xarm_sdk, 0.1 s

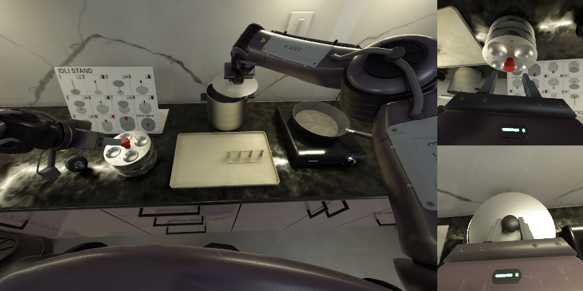R 785 9 1092, 71 10 -69, 14 -99 0, 35. L 409 394 1067, 58 -7 -81, 12 99 0, 54. Base. Head 6 52. Camera 131 13 1448, 61 6 -79, 11 -99 0
right.set_servo_cartesian([785.1, 8.7, 1091.9, -179.9, -46.1, 8.1])
right.set_gripper_position(271)
left.set_servo_cartesian([409.4, 393.7, 1066.6, -180.0, 36.0, 173.2])
left.set_gripper_position(417)
base.move(0.0, 0.0, 0.0)
head.move(6.2, 51.7)

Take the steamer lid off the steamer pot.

right.set_servo_cartesian([788.4, -43.8, 1094.9, -179.8, -46.1, 8.0])
right.set_gripper_position(195)
left.set_servo_cartesian([412.4, 391.2, 1061.8, -180.1, 36.1, 173.2])
